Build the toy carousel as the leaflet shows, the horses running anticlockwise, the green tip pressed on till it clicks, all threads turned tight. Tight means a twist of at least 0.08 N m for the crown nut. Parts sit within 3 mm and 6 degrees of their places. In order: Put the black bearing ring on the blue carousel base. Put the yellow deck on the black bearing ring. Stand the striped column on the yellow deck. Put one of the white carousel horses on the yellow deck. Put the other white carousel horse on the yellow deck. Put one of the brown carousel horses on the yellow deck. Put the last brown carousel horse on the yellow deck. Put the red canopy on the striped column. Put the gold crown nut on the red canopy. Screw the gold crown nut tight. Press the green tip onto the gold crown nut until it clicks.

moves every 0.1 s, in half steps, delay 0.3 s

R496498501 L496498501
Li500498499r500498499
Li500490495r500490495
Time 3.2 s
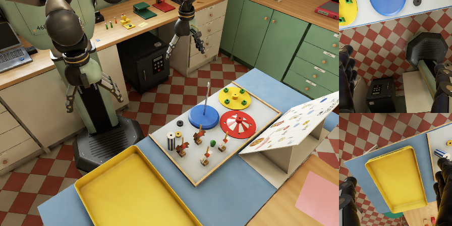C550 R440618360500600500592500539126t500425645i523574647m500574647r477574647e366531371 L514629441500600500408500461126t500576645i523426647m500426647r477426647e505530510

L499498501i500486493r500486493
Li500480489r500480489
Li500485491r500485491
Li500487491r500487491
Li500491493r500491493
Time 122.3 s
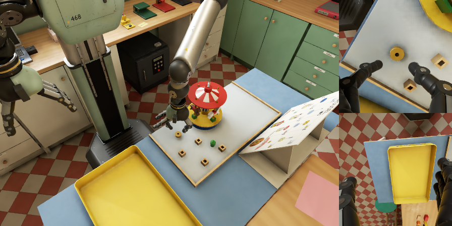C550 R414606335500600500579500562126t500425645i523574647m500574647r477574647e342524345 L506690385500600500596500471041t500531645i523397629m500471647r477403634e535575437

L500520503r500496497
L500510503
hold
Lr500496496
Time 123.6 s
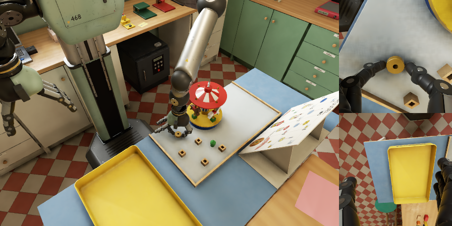C550 R414606335500600500579500562126t500425645i523574647m500574647r477574647e342524345 L507698385500600500596500471027t500524645i523397629m500478647r477401633e534580437

Lt500496498i500506505m500509497r500501501
L499496501t500494498i500506505m500510497r500504503
L499490501i500506505r500506505
L500480503i500506505m500508498r500506504
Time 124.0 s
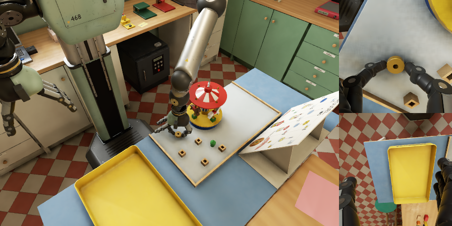C550 R414606335500600500579500562126t500425645i523574647m500574647r477574647e342524345 L507698385500600500596500471025t500523645i523400631m500480647r477400632e534580437

L500474503i500507505r500505504
L500472503i500507504r500504503e501480496
L500476503i500506504r500504503
L499478501i500506504r500501500
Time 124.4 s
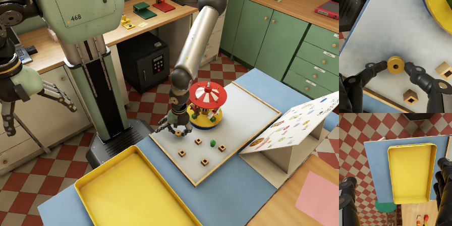C550 R414606335500600500579500562126t500425645i523574647m500574647r477574647e342524345 L507695385500600499596500471025t500523645i523407637m500480647r477407637e535578437

L500488503i500506503
Li500503502r500499499
Li500502501r500504502
hold
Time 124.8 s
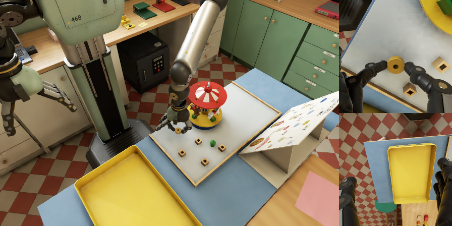C550 R414606335500600500579500562126t500425645i523574647m500574647r477574647e342524345 L506691385500600500596500471025t500523645i523415642m500480647r477410639e536575437

L501496501500496500500
L500484500500486500500i500501500r500505502
L500468500500472500500
L500444503500456500500
L501424504500440500500
